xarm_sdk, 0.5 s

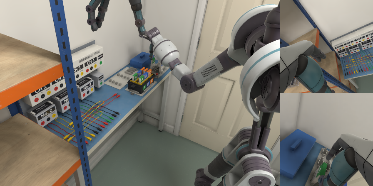R 561 -776 931, 8 -3 -100, -27 -96 1, 33, tips 21 21 153, 22 95 155, 9 54 93. L 495 152 1451, 0 0 -100, -100 0 0, 119, tips 21 14 152, 30 -130 154, 6 -130 154. Base. Camera 273 730 1651, 20 -79 -58, -96 -28 4
right.set_servo_cartesian([560.8, -775.6, 930.7, 179.4, -5.1, -15.4])
right.set_gripper_position(235)
right.move_thumb(21.5, 21.2, 153.1)
right.move_index(21.6, 95.1, 154.6)
right.move_middle(8.6, 54.0, 92.9)
left.set_servo_cartesian([495.0, 151.6, 1451.1, 179.8, -0.1, -90.0])
left.set_gripper_position(850)
left.move_thumb(21.4, 13.5, 151.9)
left.move_index(30.0, -129.6, 153.6)
left.move_middle(5.8, -130.1, 154.5)
base.move(0.0, 0.0, 0.0)

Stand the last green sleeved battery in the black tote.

right.set_servo_cartesian([561.5, -775.7, 914.3, 179.4, -5.2, -15.4])
right.set_gripper_position(162)
right.move_thumb(21.6, 28.6, 153.2)
right.move_index(22.7, 86.5, 154.7)
right.move_middle(8.6, 54.1, 93.0)
left.set_servo_cartesian([495.0, 151.5, 1451.3, 179.8, -0.1, -90.0])
base.move(0.2, -0.1, 0.0)
